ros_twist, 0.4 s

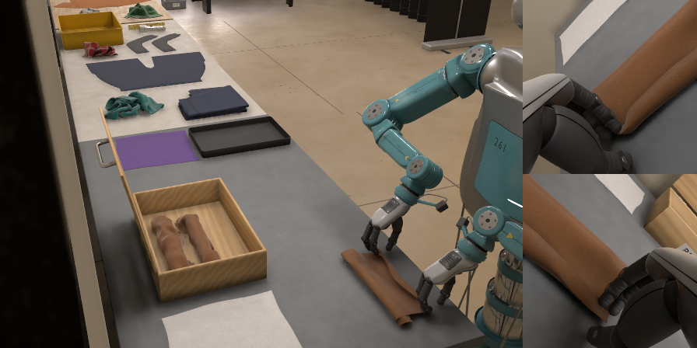R 382 -103 871, 1 0 -100, 100 0 1, 24, tips 15 27 124, 21 66 125, 4 66 125. L 377 114 870, 2 0 -100, -100 -4 -2, 23, tips 15 -28 124, 21 -66 125, 4 -66 125. Base. Camera 1070 892 1736, -30 -82 -48, -94 34 0

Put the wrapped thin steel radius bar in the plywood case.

right_twist: {linear: {x: -0.041, y: -0.001, z: 0.002}, angular: {x: 0.00, y: 0.00, z: 0.00}}
right_gripper: {position: 0.028}
right_thumb: {thumb_x: 0.000, thumb_y: -0.006, thumb_z: 0.000}
right_index: {index_x: 0.000, index_y: 0.006, index_z: 0.000}
right_middle: {middle_x: 0.000, middle_y: 0.002, middle_z: 0.000}
left_twist: {linear: {x: -0.042, y: 0.000, z: 0.003}, angular: {x: 0.00, y: 0.00, z: 0.00}}
left_gripper: {position: 0.028}
left_thumb: {thumb_x: 0.000, thumb_y: 0.005, thumb_z: 0.000}
left_index: {index_x: 0.000, index_y: -0.002, index_z: 0.000}
left_middle: {middle_x: 0.000, middle_y: -0.006, middle_z: 0.000}
cmd_vel: {linear: {x: 0.000, y: 0.000}, angular: {z: 0.000}}
